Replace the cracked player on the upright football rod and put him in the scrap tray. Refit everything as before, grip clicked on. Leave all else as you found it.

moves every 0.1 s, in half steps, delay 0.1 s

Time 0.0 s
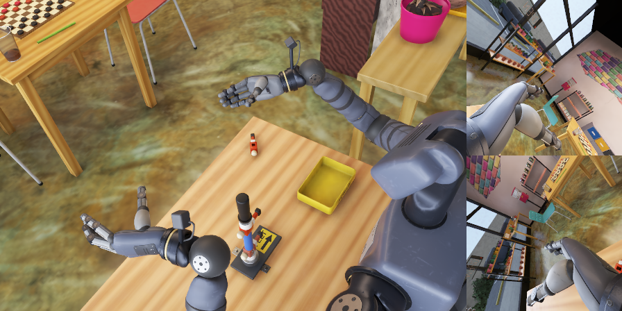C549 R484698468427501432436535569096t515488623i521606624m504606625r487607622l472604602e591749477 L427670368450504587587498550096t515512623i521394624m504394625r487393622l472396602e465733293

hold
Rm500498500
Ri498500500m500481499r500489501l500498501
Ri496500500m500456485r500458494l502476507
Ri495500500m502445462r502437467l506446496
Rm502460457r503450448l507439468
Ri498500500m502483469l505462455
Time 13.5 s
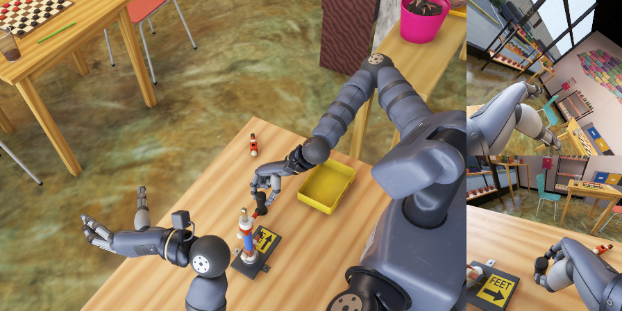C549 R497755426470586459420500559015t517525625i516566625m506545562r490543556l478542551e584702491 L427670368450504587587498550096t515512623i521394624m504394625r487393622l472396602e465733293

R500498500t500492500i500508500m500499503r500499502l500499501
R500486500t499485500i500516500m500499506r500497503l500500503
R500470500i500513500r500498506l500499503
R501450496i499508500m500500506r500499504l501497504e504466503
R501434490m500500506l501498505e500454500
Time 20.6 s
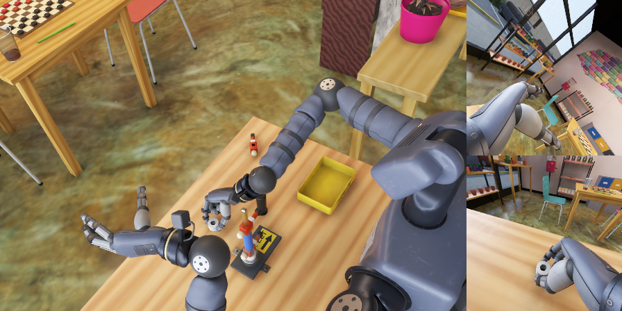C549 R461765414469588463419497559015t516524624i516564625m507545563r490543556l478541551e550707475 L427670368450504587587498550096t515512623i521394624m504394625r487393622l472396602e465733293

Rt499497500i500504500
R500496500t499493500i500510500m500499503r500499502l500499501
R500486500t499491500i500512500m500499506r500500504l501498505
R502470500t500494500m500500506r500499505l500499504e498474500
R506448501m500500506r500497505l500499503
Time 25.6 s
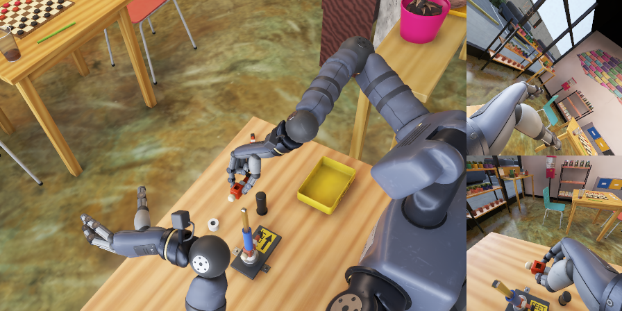C549 R484716409467583455419500558009t515528624i515560625m507544564r490541557l478541552e567681483 L427670368450504587587498550096t515512623i521394624m504394625r487393622l472396602e465733293

R484578571e535554523
R485578569e534552519
R485578567e534548517
R485580565e529546512
R488586555e521546509
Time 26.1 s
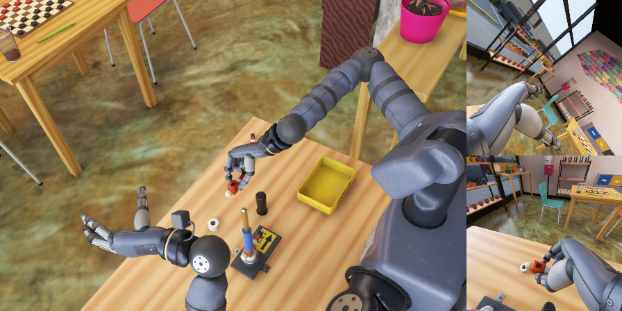C549 R480737428467583455419500558010t515528624i515560625m507545562r490542556l478542551e577695489 L427670368450504587587498550096t515512623i521394624m504394625r487393622l472396602e465733293

R492588541e514544504
R495574522
R497554508
R500528502
hold
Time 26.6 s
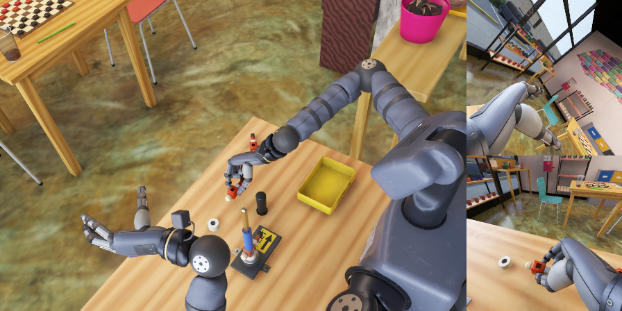C549 R478758437468583454419500558010t515528624i515560625m507545562r490542556l478542551e580706490 L427670368450504587587498550096t515512623i521394624m504394625r487393622l472396602e465733293

R500500500
hold
R500502500
R500514500502502500500
R500528500
R500528500502502500500
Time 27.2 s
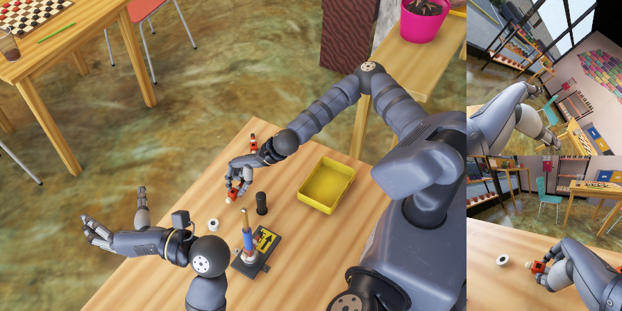C549 R478761437467583456419499559010t515528624i515560625m507545562r490542556l478542551e579709489 L427670368450504587587498550096t515512623i521394624m504394625r487393622l472396602e465733293

R500520500
R500510500
hold
hold
R500502500
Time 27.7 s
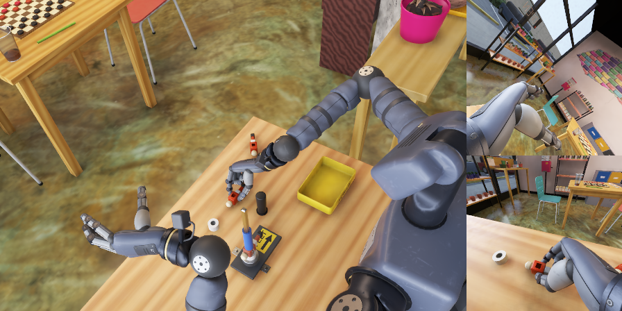C549 R477765438466583456420499559010t515528624i515560625m507545562r490542556l478542551e579711489 L427670368450504587587498550096t515512623i521394624m504394625r487393622l472396602e465733293

Rt501514496i502487495r500501500
Rt501505499i501495499
R500500500t500499500i500501500r500499500
Rt500498500i500502500r500499500
Rt500497500i500503500
Rt500496500i500504500
R500496500t500489500i500514500m500499505r500500503l500498504
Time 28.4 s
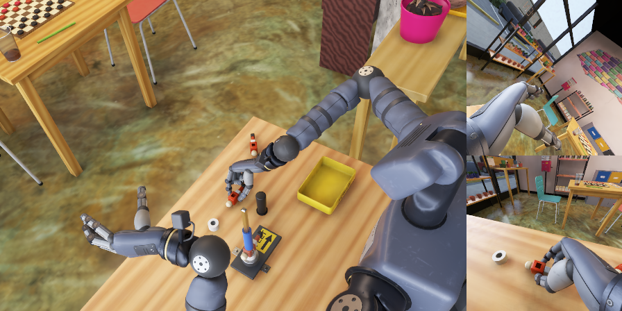C549 R478765438467584456420499559014t516525624i516564625m507545562r490542556l478542551e579711489 L427670368450504587587498550096t515512623i521394624m504394625r487393622l472396602e465733293

R500484500t499489500i499515500m500499506r500499504l500499503
R500466498t500493500m499500506r500499507l501498506e500476502
R505442491t500497500i500504500m499500506l500500503e498460502
R511424481m500500505r500500504l500500503
R524424459m500499504l500500502
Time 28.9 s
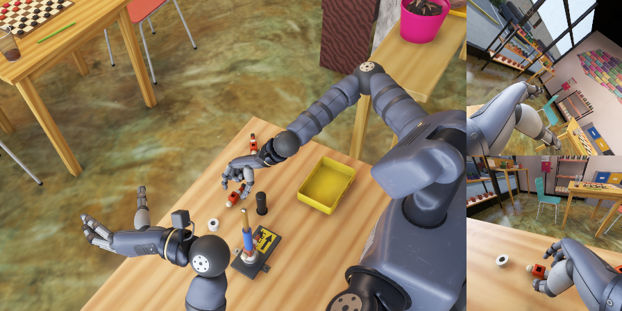C549 R478755436466583456420499560032t515514624i515579626m506544571r490541563l478540557e579704490 L427670368450504587587498550096t515512623i521394624m504394625r487393622l472396602e465733293

R537430436r500500502
R543440421498498500500e477468491
R546446415m500500501l501500501e471464490
R546448415
R546448415498500498500l500499501
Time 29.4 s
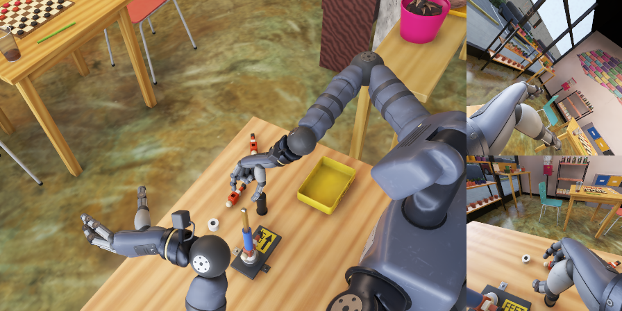C549 R487740420466583456419499559032t515514624i515579626m506543574r490541566l478540559e575697488 L427670368450504587587498550096t515512623i521394624m504394625r487393622l472396602e465733293

R538450414
R526454415
R506468428
R489484448e446478464
R487494474e472486482
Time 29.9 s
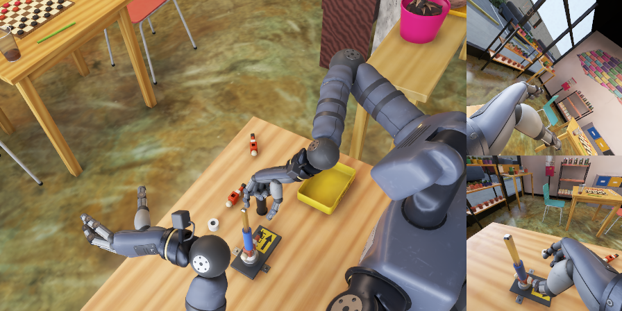C549 R495727398467583455419500559032t515514624i515579626m506544574r490541566l478539560e559688480 L427670368450504587587498550096t515512623i521394624m504394625r487393622l472396602e465733293

R495498493
hold
hold
R491506489t500504500i500496500
R483516477498498502500t500505500i500495500
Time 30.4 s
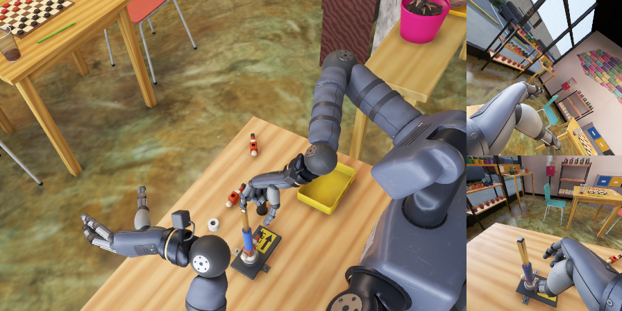C549 R493727394467583455419500559032t515514624i515579626m506544574r490541566l478539560e555686477 L427670368450504587587498550096t515512623i521394624m504394625r487393622l472396602e465733293

R480526471t500505500i500495500
R480530471500500500500t500504500i500494500
R485528476t500504500i500494500
R490522485i500494500
R495514493t500504500i500494500
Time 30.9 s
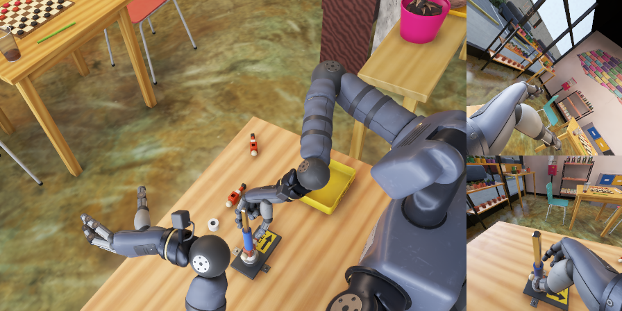C549 R488733387467583454419500559021t515521624i515570626m506544574r490541566l478539560e546691472 L427670368450504587587498550096t515512623i521394624m504394625r487393622l472396602e465733293

R498504498t500504500i500494500
Rt500504500i500494500
Rt499504500i500494500
Rt499504500i500493500
Rt500504500i500498499
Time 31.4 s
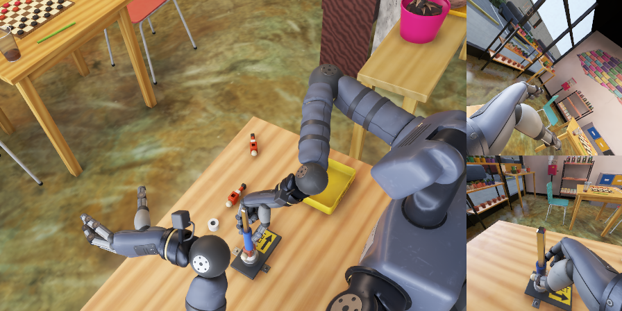C549 R487735387467583455419500559012t515526624i515563626m506544574r490541566l478539560e546692471 L427670368450504587587498550096t515512623i521394624m504394625r487393622l472396602e465733293

Rt500503499i501494498
R502496500t501510497i502487495m500500498r500500498l501500498
R500474500t501517495i503481493m500500497r500500497e504478501
R500446500t502518495i504480493m500500497l501501497e508458499
R502420500m500500497r500500497e512450500
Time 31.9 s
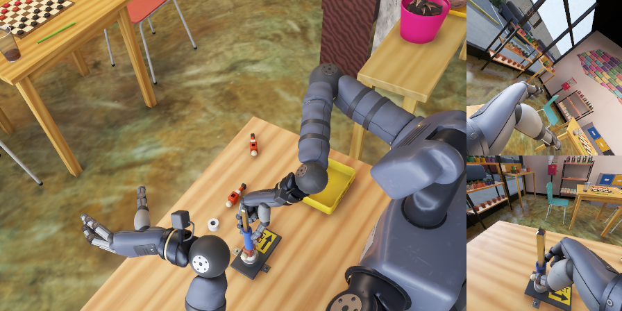C549 R487731387467583454419500559009t515528624i516559625m506544572r490541564l479539558e547687471 L426670368450504587587498550096t515512623i521394624m504394625r487393622l472396602e465733293

R502408500i503482493m500500497r500500497l501500498e514446498
R500402500m500500497l500500498e517444496
R500402500m500500497r500500497l500500498e517446494
R502402500e515452492
R500402500m500500497r500501497l500501498e515452490
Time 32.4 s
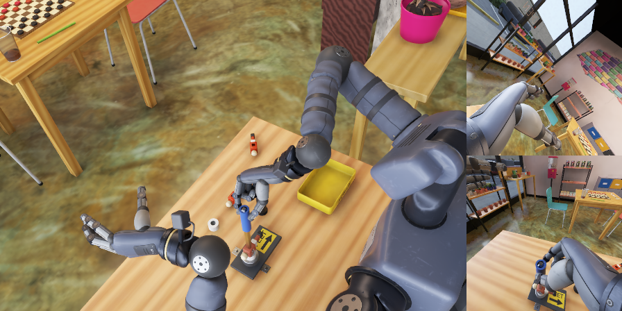C549 R487709387467583454419500559008t516528624i516559625m506544568r491540560l479540555e550676470 L427670368450504587587498550096t515512623i521394624m504394625r487393622l472396602e465733293

R500402500e514454488
R496412501t502518494m500500497r499501498l500501498e512460487
R473470508
R449534515
R439574518t501518495m500501498r500501499l500501499
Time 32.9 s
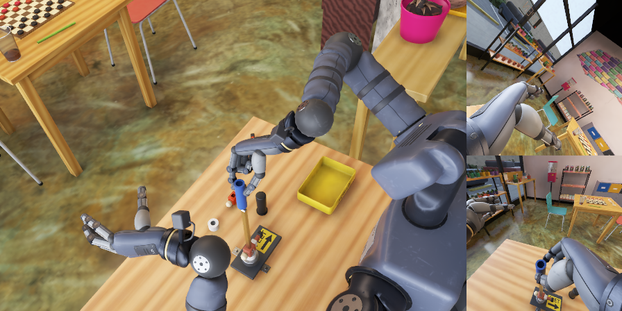C549 R484689388467583455419500559008t516528624i516559625m506544564r490541557l478541552e551669468 L427669368450504587587498550096t515512623i521394624m504394625r487393622l472396602e465733293

R441588518
R445592517
R447592515e481552504
R445592515e482550500
R445590517e482552498
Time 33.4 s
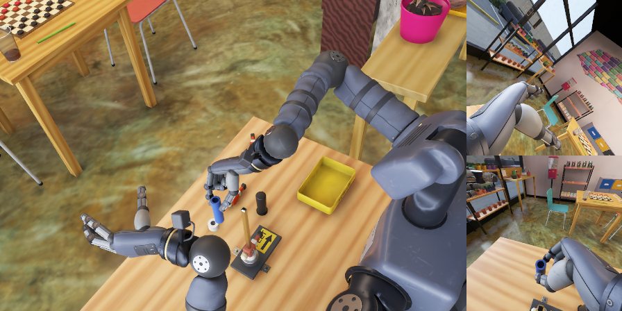C549 R468713393468583454419500558009t516528624i516559625m506545562r490542556l478542551e545683469 L427670368450504587587498550096t515512623i521394624m504394625r487393622l472396602e465733293

R445590517e482560498
R447590515e483556494
R458596512e487554494
R468594510
R483578506
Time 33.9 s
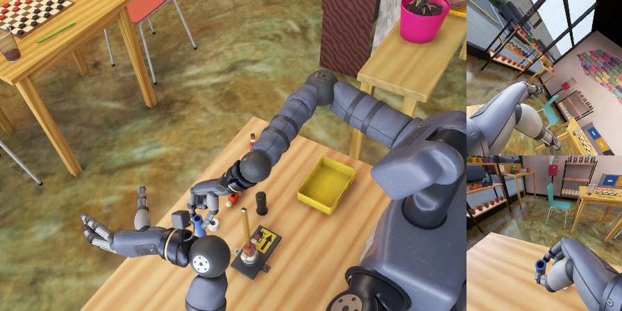C549 R456735397468583454419500558009t516528624i516559625m506545562r490542556l478542551e542696468 L427670368450504587587498550096t515512623i521394624m504394625r487393622l472396602e465733293

R496556501
R500528500
hold
R500500500
hold
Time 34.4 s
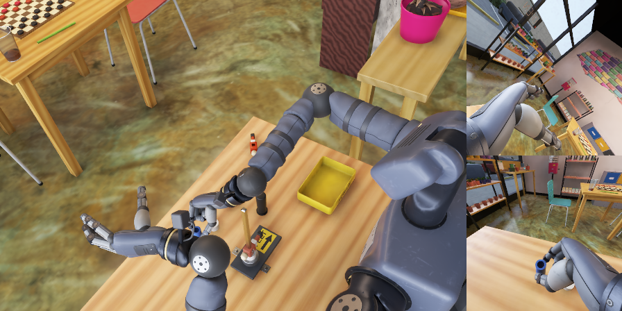C549 R453748397467583454419500559009t516528624i516559625m506545562r490542556l478542551e541704467 L427670368450504587587498550096t515512623i521394624m504394625r487393622l472396602e465733293

R500502500
R500516502
R499530504500500498500
R499528504e498506498
R500518502e498502498
R500508500
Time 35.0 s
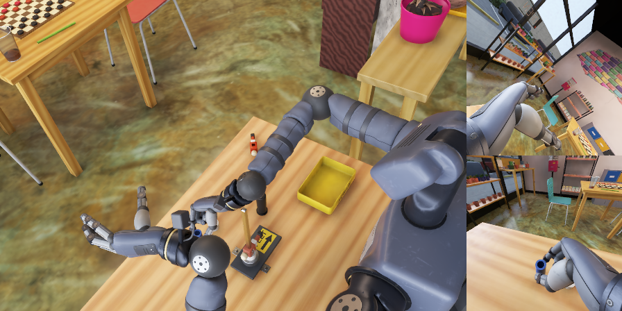C549 R453753398468583455419501559009t516528624i516559625m506545562r490542556l478542551e541706467 L427670368450504587587498550096t515512623i521394624m504394625r487393622l472396602e465733293

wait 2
R500502500
Rt501514496i502487496r500501500
Rt500505499i500496499r500501500
R500500500t500499500i500501500r500499500
Rt500498500i500502500r500499500
Rt500497500i500503500
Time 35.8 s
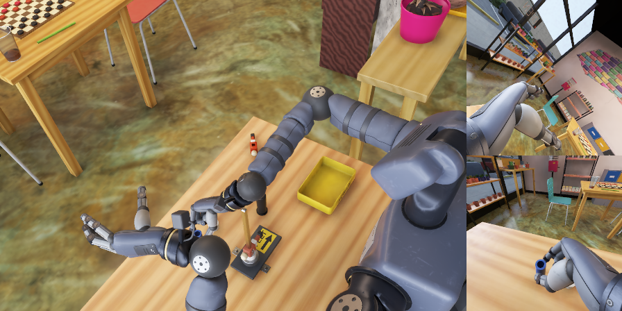C549 R453754398468583455419501559012t516526624i516561626m506545562r490542556l478542551e541706467 L427670368450504587587498550096t515512623i521394624m504394625r487393622l472396602e465733293

Rt500496500i500504500
R500496498t499489500i499514500m500499505r500500503l500498504
R500486500t499489500i499516500m500499504r500499504l500499503
R502470500t499493500m500500506r500499507l501498505
R508452501m500500506l500500503
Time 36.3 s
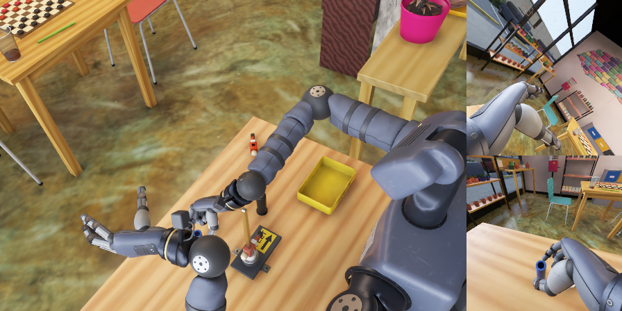C549 R453751398468583455419501559031t515515624i515578626m506544567r490541561l478540555e541705467 L427670368450504587587498550096t515512623i521394624m504394625r487393622l472396602e465733293

R520440503m500500506r500499504l500500503
R550454505m500499505r500500502l500500502e523470523
R578476509r500500502e539480538
R593496511e547494543
R597508511l501500501e549504541
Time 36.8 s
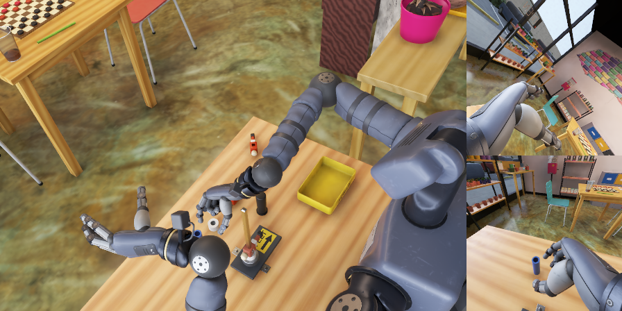C549 R466742399467583455419500559032t515514624i515579626m506543574r490540565l478540558e546699472 L427670368450504587587498550096t515512623i521394624m504394625r487393622l472396602e465733293

R598512509500500500500e549508539
R598514507e546510533
R594512503500500500500l500499501e541508528
R583510495e528508516
R545504480e496506497
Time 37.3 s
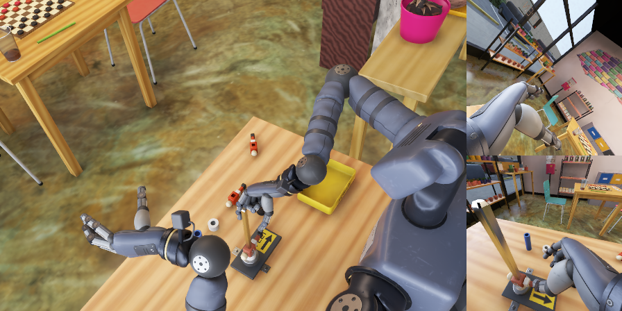C549 R493744400467583455419500559032t515514624i515579626m506543574r490540566l479539559e560702482 L427670368450504587587498550096t515512623i521394624m504394625r487393622l472396602e465733293

R506500469e470500482
R491500475
hold
hold
hold
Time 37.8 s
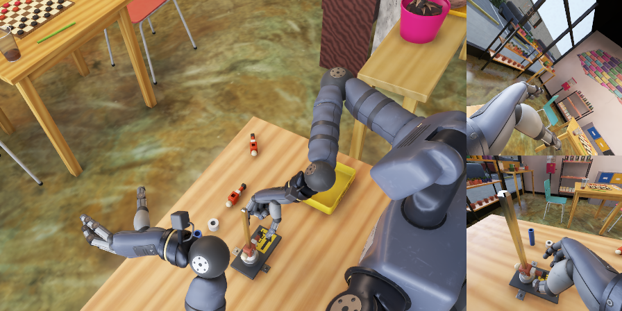C549 R494745396467583455419500559032t515514624i515579626m506543574r490540566l479539560e555702479 L427670368450504587587498550096t515512623i521394624m504394625r487393622l472396602e465733293

R491506489t500504500i500496500
R483514475t500505500i500495500
R480524469t500505500i500494500
R480530471t500504500i500494500
R485528478t500504500i500494500
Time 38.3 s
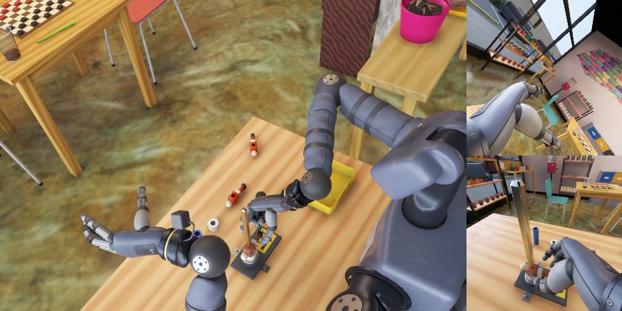C549 R490749390467583455419500559023t515519624i515573626m506543574r490540566l479539560e549706474 L427670368450504587587498550096t515512623i521394624m504394625r487393622l472396602e465733293

R490522485t500504500i500494500
R495514491t500504500i500494500
Rt500504500i500494500
Rt500504500i500494500
Rt500505500i501493500
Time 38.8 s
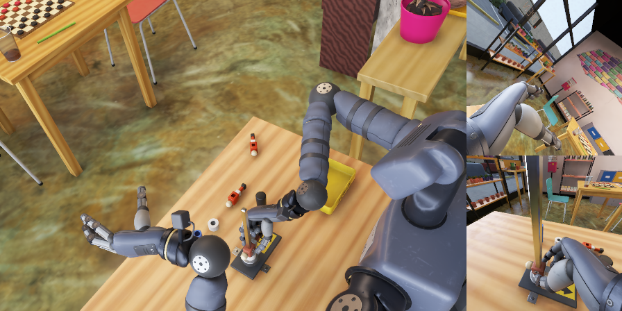C549 R488752388467583455419500559013t515525624i515564626m507543574r490540566l479539560e547708472 L427670368450504587587498550096t515512623i521394624m504394625r487393622l472396602e465733293

Rt500505500i500498500
Rt500505500i500499499
Rt500506498i501490497m500500499l500500499
R500496500t501512496i503482494m500500497r500500497l500500498e500492502
R500472502t501518494i504477492l501500497e500476502
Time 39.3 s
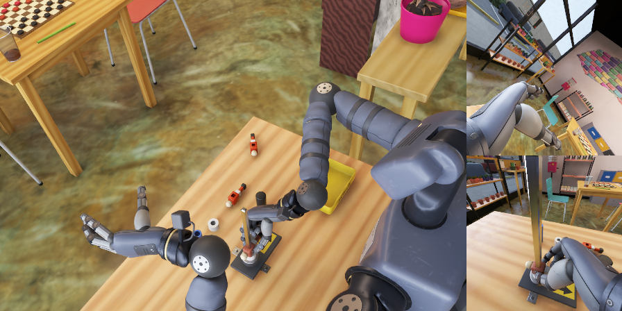C549 R488752388467583455419500559009t515528624i515562626m507543573r490540565l479539559e547708472 L427670368450504587587498550096t515512623i521394624m504394625r487393622l472396602e465733293

R500446500i504479492m500500497r500500497l501501497e499460504
R502422500i503480493m500500497r500500497e502446502 Le500498500
R502408500m500500497r500500497l501501498e504440503
R502402500t502518495m500500497r500500497l500500498e504440499
R500402500e506436497
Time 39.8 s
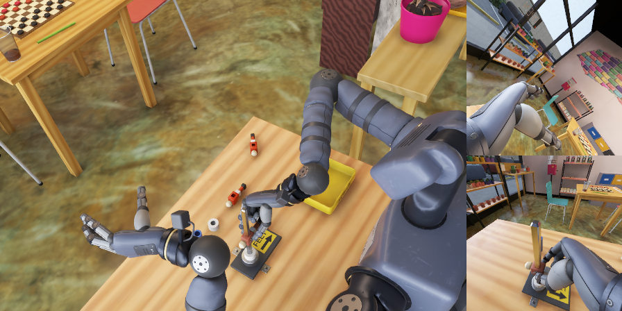C549 R488734388467583455419500559009t515528624i515561626m507543569r490540561l479540555e547697473 L427670368450504587587498550096t515512623i521394624m504394625r487393622l472396602e465733293

R502400500m500500497r500501497l500500498e510438499
R502400500e511442495
R500402500m500500497l500501498e511444493
R504402501r499501498e515446496
R511406510500496500500e522456501
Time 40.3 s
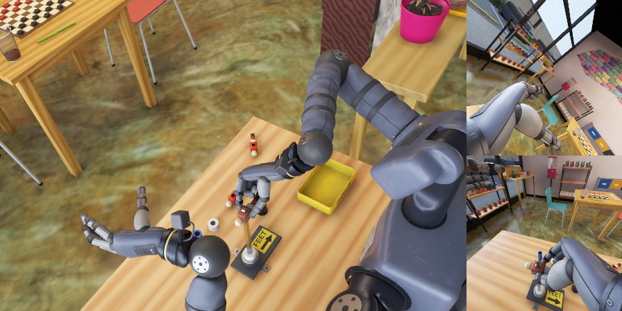C549 R488705388467583455419500559009t515528624i515561626m507544564r490541557l479541552e550678471 L427670368450504587587498550096t515512623i521394624m504394625r487393622l472396602e465733293

R521416521502490500500m500501498r499501499l500501499e536466515
R545454542506480501500
R566498562508472499500
R575524573508468497500
R575532573508468497500
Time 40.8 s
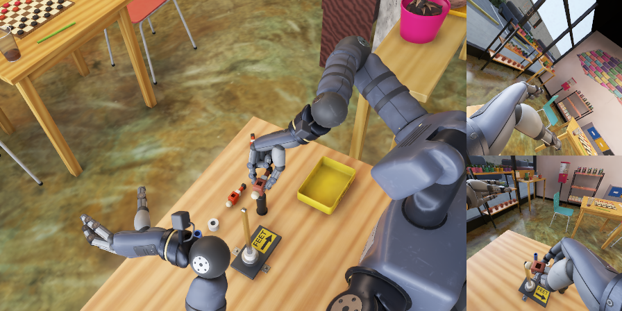C549 R500696398475585454411498545009t515528624i515561626m507545563r490542556l478542551e562677479 L427670368450504587587498550096t515512623i521394624m504394625r487393622l472396602e465733293

R573536569508468499500
R572540566510468499500
R570546566510470497500
R566552564508470497500
R565558559508470497500
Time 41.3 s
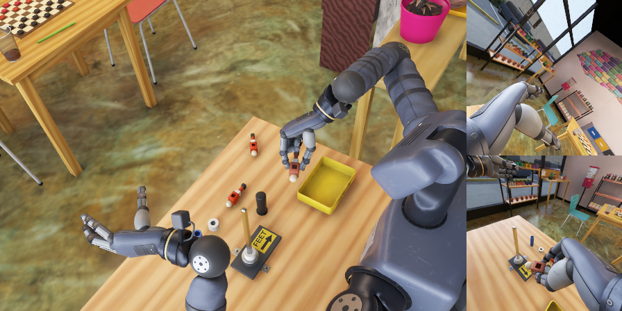C549 R522708418491589456401497514009t515528624i515561626m507545563r490542556l478542551e601697492 L427670368450504587587498550096t515512623i521394624m504394625r487393622l472396602e465733293

R563562557508472497500
R561566557508474499500
R559568557508474499500
R559568555508472499500
R557570552508474499500
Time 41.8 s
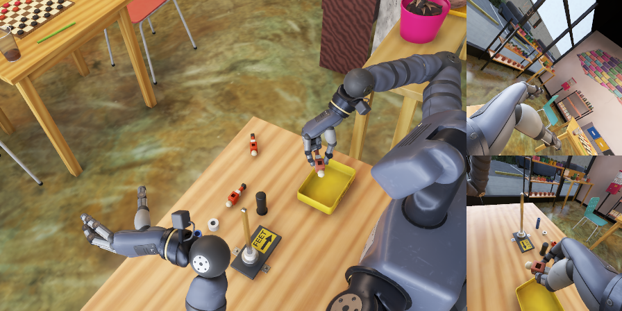C549 R538724432501592461400498492009t515528624i515561626m507545563r490542556l478542551e628702487 L427670368450504587587498550096t515512623i521394624m504394625r487393622l472396602e465733293

R548580545508478499500
R538586535506482499500
R522576519504490499500
R509556507
R502530500
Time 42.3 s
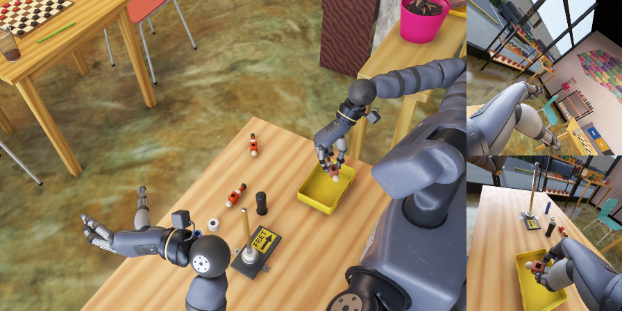C549 R548746441508594466403500477009t515528624i515561626m507545563r490542556l478542551e646699479 L427670368450504587587498550096t515512623i521394624m504394625r487393622l472396602e465733293

hold
hold
hold
hold
R493520493500498500500
R488544486
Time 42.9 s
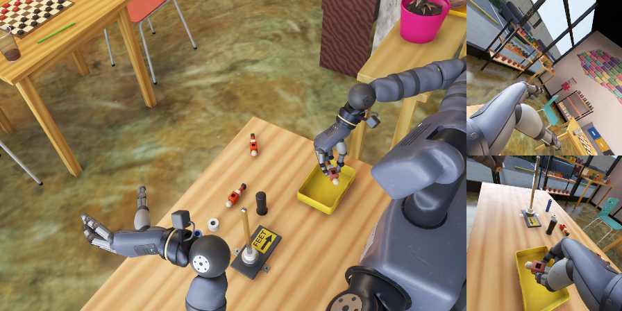C549 R548748441508594467403500477009t515528624i515561626m507545562r490542556l478542551e646699479 L427670368450504587587498550096t515512623i521394624m504394625r487393622l472396602e465733293

R491562491500498500500
R496564497
R500548498
R502528498
R500512500
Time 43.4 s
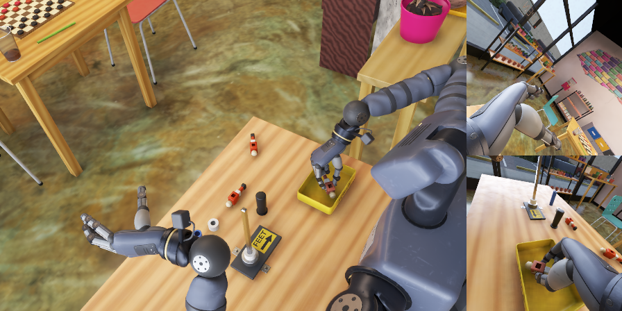C549 R547762439508594466403500475009t515528624i515561626m507545562r490542556l478542551e641703481 L427670368450504587587498550096t515512623i521394624m504394625r487393622l472396602e465733293

R500504500
hold
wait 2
Rt501514496i502485495
R500498502t500505499i501495499
Rt500499500i500501500
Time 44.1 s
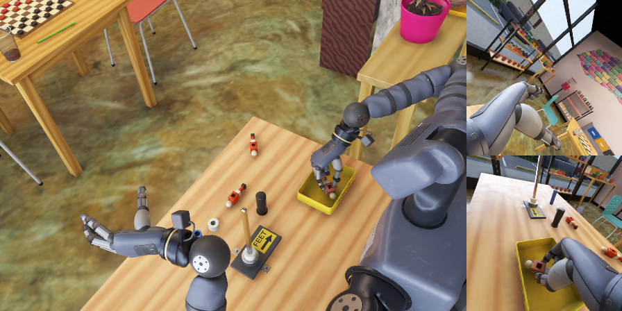C549 R547763439508594467403500476009t515528624i515561626m507545562r490542556l478542551e641703481 L427670368450504587587498550096t515512623i521394624m504394625r487393622l472396602e465733293

Rt500498500i500502500
Rt500497500i499503500
R500496500t500496500i499504500
R500484498t500490500i500513499m500499505r500500503l500499501
R498468500t500488500i500515499m500499504r500499504l501498505
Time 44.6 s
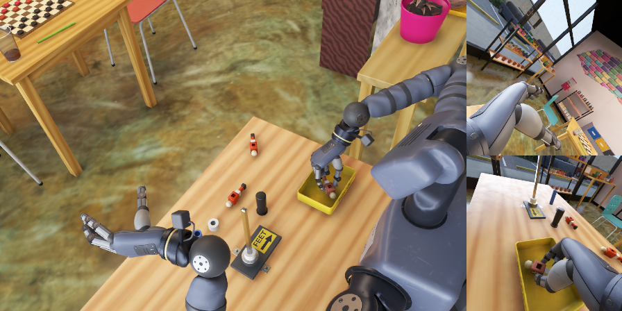C549 R547762439508594467403500476015t515524624i515565626m507545562r490542556l478542551e641703481 L427670368450504587587498550096t515512623i521394624m504394625r487393622l472396602e465733293

R491446509t500492500m500499507r500498507l500499504
R479432521498502500500t500497500m499500506l500499503
R455450546494506499500m499500506r500499505l500500502
R432476567490508499500m500500504r500500502
R423492576488508498500r500500502l501500502e438528528
